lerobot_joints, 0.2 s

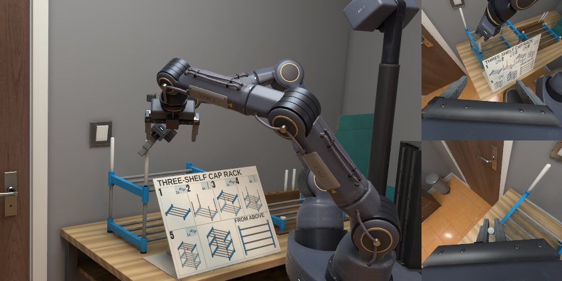R joints 1 16 -2 87 -35 41 24, 591 -333 331, 59 -14 -80, -24 -97 0, 11. L joints -16 43 27 52 0 78 -57, 522 -104 423, -4 -65 -76, -100 6 0, 110. Torso joints 589. Base. Camera 631 1385 677, -14 -97 -17, -99 13 6
{"right_j1.pos": 0.7, "right_j2.pos": 16.3, "right_j3.pos": -1.7, "right_j4.pos": 87.5, "right_j5.pos": -35.1, "right_j6.pos": 41.1, "right_j7.pos": 24.4, "right_grip.pos": 10, "left_j1.pos": -16.4, "left_j2.pos": 42.9, "left_j3.pos": 27.3, "left_j4.pos": 52.1, "left_j5.pos": -0.1, "left_j6.pos": 77.7, "left_j7.pos": -57.3, "left_grip.pos": 100, "t1.pos": 589.0, "forward.pos": 0.0, "left.pos": 0.0, "turn_left.pos": 0.0}

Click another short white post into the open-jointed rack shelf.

{"right_j1.pos": 0.9, "right_j2.pos": 16.9, "right_j3.pos": -2.2, "right_j4.pos": 88.8, "right_j5.pos": -35.8, "right_j6.pos": 39.1, "right_j7.pos": 25.4, "right_grip.pos": 0, "left_j1.pos": -16.4, "left_j2.pos": 42.9, "left_j3.pos": 27.3, "left_j4.pos": 52.1, "left_j5.pos": -0.1, "left_j6.pos": 77.7, "left_j7.pos": -57.3, "left_grip.pos": 100, "t1.pos": 589.0, "forward.pos": 0.1, "left.pos": 0.1, "turn_left.pos": 0.0}
